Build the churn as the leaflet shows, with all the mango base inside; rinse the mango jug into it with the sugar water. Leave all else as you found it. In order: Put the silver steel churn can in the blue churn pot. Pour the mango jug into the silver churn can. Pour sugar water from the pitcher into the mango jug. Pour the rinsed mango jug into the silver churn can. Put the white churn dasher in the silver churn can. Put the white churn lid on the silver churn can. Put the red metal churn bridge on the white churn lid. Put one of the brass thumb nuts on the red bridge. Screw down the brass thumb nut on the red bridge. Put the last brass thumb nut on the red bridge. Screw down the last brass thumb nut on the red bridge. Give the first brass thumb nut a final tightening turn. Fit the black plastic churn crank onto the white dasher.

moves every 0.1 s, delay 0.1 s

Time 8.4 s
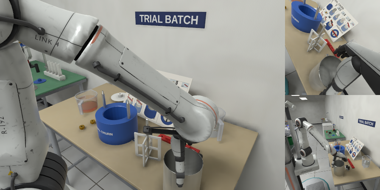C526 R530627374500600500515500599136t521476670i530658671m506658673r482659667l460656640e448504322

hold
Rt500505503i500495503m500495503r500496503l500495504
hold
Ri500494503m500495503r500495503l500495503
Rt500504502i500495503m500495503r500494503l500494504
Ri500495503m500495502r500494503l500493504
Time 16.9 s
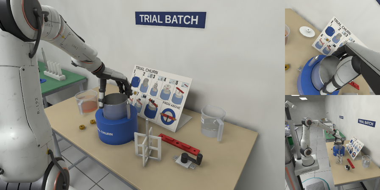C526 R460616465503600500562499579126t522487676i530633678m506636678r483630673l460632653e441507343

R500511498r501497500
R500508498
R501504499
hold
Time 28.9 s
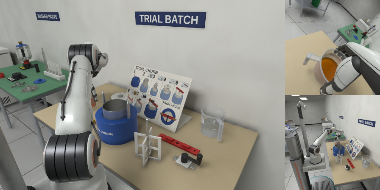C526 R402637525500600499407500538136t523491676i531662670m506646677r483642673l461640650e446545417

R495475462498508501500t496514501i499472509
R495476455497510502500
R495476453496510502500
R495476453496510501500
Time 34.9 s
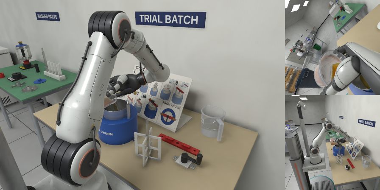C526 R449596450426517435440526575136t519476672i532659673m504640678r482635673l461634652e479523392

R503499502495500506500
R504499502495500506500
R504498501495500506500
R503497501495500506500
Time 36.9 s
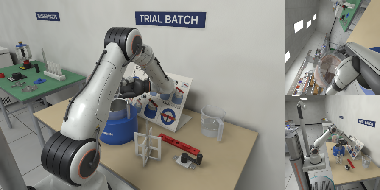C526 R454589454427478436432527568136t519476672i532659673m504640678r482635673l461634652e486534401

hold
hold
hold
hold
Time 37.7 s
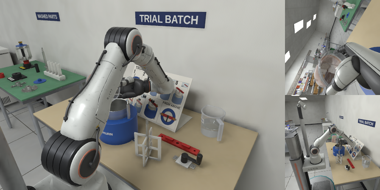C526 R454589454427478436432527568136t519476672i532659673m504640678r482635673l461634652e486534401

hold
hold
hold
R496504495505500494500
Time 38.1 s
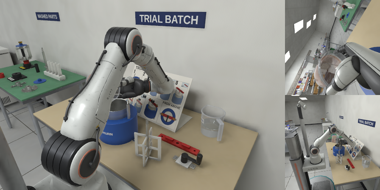C526 R454589454427478436432527568136t519476672i532659673m504640678r482635673l461634652e486534401

R492509491511500488500
R489510488516500483500
R487510487519500479500
R486506486521500476500
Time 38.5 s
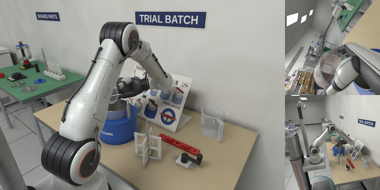C526 R450595451425505434437527573136t519476672i532659673m504640678r482635673l461634652e480524393

R485501485522499475500
R485497485522499476500
R487495486521500477500
R488493487520500478500
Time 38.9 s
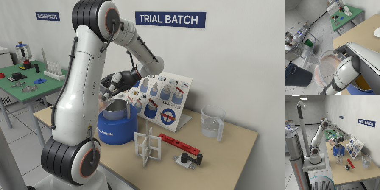C526 R444599446436551443446523581136t520476672i532659673m504640678r482635673l461634652e467509371

R489491488520499478500
R489487488520499479500
R490482490519499479500
R490481493518499480500
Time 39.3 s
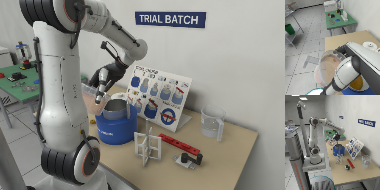C526 R440596442458583463453515587136t520476672i532659673m504640678r482635673l461634652e454504344

R485486499517497483500
R479496507513495487500
R471508519509493493500
R466517527505491498500
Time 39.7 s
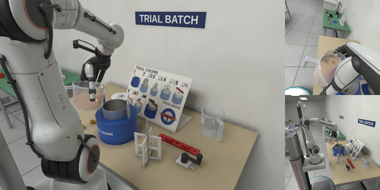C526 R433593444482597482451507587136t520475672i532659673m504640678r482635673l461634652e453504332

R464521530503491499500
R464521531503491500500
R465521531504490500500
R467522533504490500500
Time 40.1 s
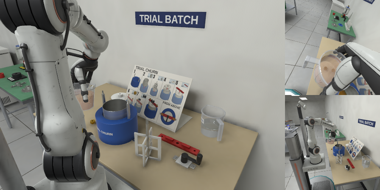C526 R417602458487598484439505579136t520475672i532659673m504640678r482635673l461634652e453504351

R470523535504491500500
R475523537504490500500
R480523540504490500500
R484523542505490500500
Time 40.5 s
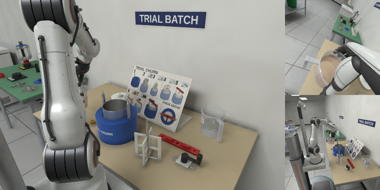C526 R404612474492599486427504568136t520475672i532659673m504640678r482635673l461634652e450509373

R490523544505490500500
R494523545504491500500
R499523546504491500500
R503522547504491500500
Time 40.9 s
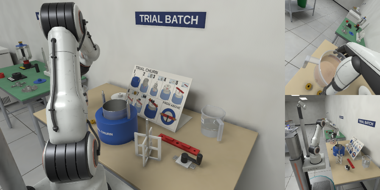C526 R400622494496599490418502556136t520475672i532659673m504640678r482635673l461634652e447520394

R506521546504491500500
R507521545504491499500
R507521544504491499500
R506521541504492500500
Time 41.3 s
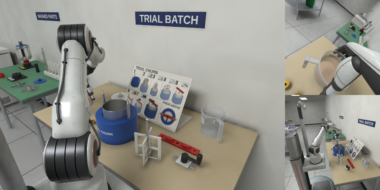C526 R402631515499600495410502544136t520475672i532659673m504640678r482635673l461634652e446538413

R505526530503495500500t500545509m501480499
R504530518502497500500
R503526507
R503517501
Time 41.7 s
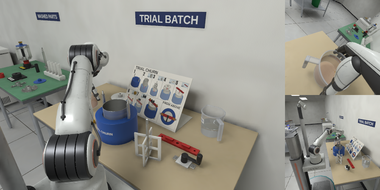C526 R403643527500600497407501537136t520476672i532659673m504640678r482635673l461634652e446553422

R502507499
R502503498
hold
hold
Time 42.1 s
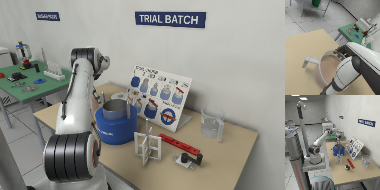C526 R403645527499600498407500537136t520476672i531659673m504640678r482635673l461634652e446553422

hold
R501503498t500531508i499480507m501486500r501498500
Rt500509503i500494503m500496500r500499500
R501502498t500499500i500501500m500501500r500501500l500501500
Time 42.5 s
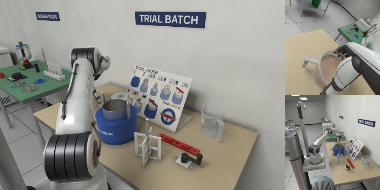C526 R403645527499600498407500537136t520475672i531660672m504640678r482635673l461634652e446553422

Rt500500499i500500499m500501500r500502500l500501499
R501502498t500500499i500503498m500502500r500503500l500502499
Rt500499499i500499500m500503500r500503500l500504498
Rt500496497i499498499m500509499r500508500l499510495
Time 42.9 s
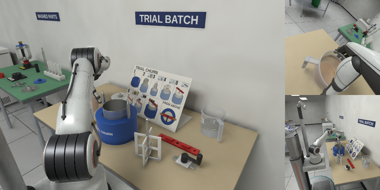C526 R403645527499600499407500537136t520472670i532662671m504642678r482637673l462632653e446553422

Rt500494495i499505495m501517494r500518497l500513493
Rt498497496i498505492m501515493r500518495l499520489
Rt501502499i499503496m501510494r500514494
Rt501505502i500497502r500508495
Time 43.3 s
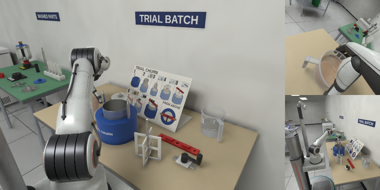C526 R403646527500600498407500537136t519467665i530665666m505658672r482655670l462646646e446553422

Rt496505502i500496504
Rt500503502l499505496
Ri500498501
Rt504500500
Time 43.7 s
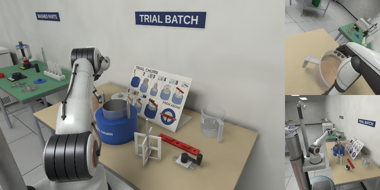C526 R404646527500600498407501537136t518473668i530661669m505660671r482661666l461652643e446553422

Rl499505497
hold
Rt501500500
Rl499504497
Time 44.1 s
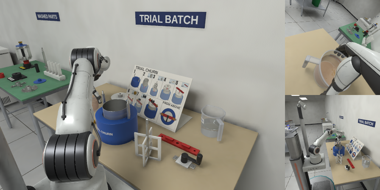C526 R404646527500600498407501537136t521473668i530660670m505660671r482661666l461655641e446553422

hold
R500497499t500501501i500498501m500499501r500499501l500491506
R500482499t500507505i500493505m500493505r500493505
R500463499t500511507i500489507m500489507r500489507
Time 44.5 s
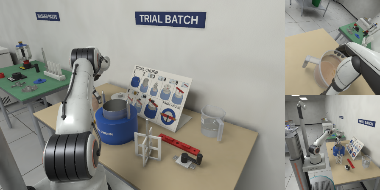C526 R404645527500600498407501537136t521473669i530659670m505660671r482661666l460651644e446552421

R500451499500502500500t500512506i500489506m500489505r500488505
R500449499500504500500t500508502i500495502m500497501r500493503
R500450499500510500500t500502501i500497501m500499501r500499501
R500452499500515500500t500503501i500499501m500500501r500499500
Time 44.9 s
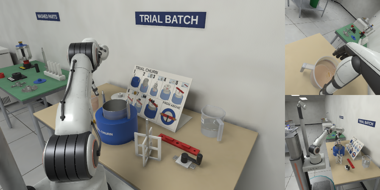C526 R403625527500600498409500542136t521486675i530649677m505650677r482648673l461646646e446543416

R500454498500517500500t500513504i500492503m500495502
R500453499500518499500t501526505i500487504m500492501
R500454499501518499500t500497500i500501500m500499500
R500454499501518499500i500506498
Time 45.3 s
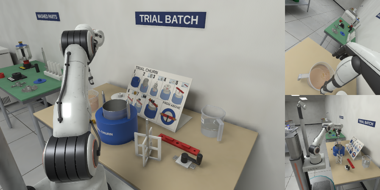C526 R403604527499600498424501565118t522503679i530639680m505644679r482647672l461646646e446532407

R504457496500517499500
R511461495500517499500i500504499
R524468490501517500500t500498500
R536477485501516500500
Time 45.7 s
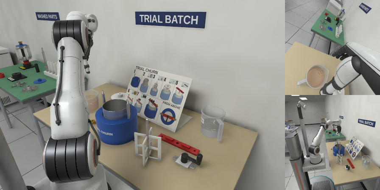C526 R407587526499600498444501583136t521487676i530646678m505647678r482647672l461646646e446523398

R545487482500514499500
R549495481500511499500
R550499481500510499500
R550499481499510499500
